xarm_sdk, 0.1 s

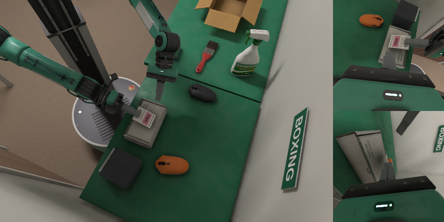R 429 98 110, 73 59 -34, 26 21 94, 0. L 424 202 142, 51 -49 -71, -68 -73 1, 0. Base. Camera 792 39 874, -37 20 -91, 49 87 -1
right.set_servo_cartesian([429.2, 98.3, 110.1, 109.7, 0.3, 128.8])
right.set_gripper_position(1)
left.set_servo_cartesian([423.9, 201.7, 142.0, 179.1, -44.8, -42.4])
left.set_gripper_position(0)
base.move(0.0, 0.0, 0.0)

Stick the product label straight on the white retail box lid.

right.set_servo_cartesian([428.6, 99.1, 109.3, 109.7, 0.3, 128.8])
right.set_gripper_position(0)
left.set_servo_cartesian([425.2, 200.2, 141.1, 179.2, -44.8, -42.5])
